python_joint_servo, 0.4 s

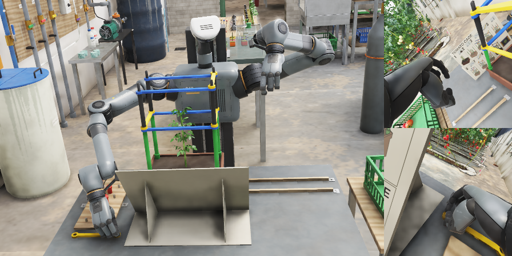R joints 62 62 -72 74 98 -35 14, 715 -288 11, -6 31 -95, 99 16 0, 0, tips 17 39 107, 24 50 109, 6 44 69, -13 41 61. L joints 126 111 -83 134 108 -80 42, 439 248 401, 0 1 -100, -98 18 0, 14, tips 17 -25 107, 26 -68 109, 6 -43 75, -13 -40 67. Torso joints 456. Base. Camera 1858 152 910, -91 -12 -40, -9 99 -8
right.servo_j([1.079, 1.088, -1.253, 1.283, 1.705, -0.615, 0.247])
right.gripper.move(0.000)
right.move_thumb(0.017, 0.039, 0.107)
right.move_index(0.024, 0.050, 0.109)
right.move_middle(0.006, 0.044, 0.069)
right.move_ring(-0.013, 0.041, 0.061)
left.servo_j([2.200, 1.930, -1.440, 2.332, 1.888, -1.405, 0.729])
left.gripper.move(0.014)
left.move_thumb(0.017, -0.025, 0.107)
left.move_index(0.026, -0.068, 0.109)
left.move_middle(0.006, -0.043, 0.075)
left.move_ring(-0.013, -0.040, 0.067)
torso.move(0.456)
base.move(0.000, 0.000, 0.000)

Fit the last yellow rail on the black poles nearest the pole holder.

right.servo_j([1.066, 1.046, -1.233, 1.208, 1.733, -0.625, 0.184])
right.move_thumb(0.019, 0.048, 0.103)
right.move_index(0.024, 0.043, 0.103)
right.move_ring(-0.013, 0.041, 0.062)
left.servo_j([2.198, 1.925, -1.442, 2.329, 1.886, -1.403, 0.730])
left.move_middle(0.006, -0.043, 0.074)
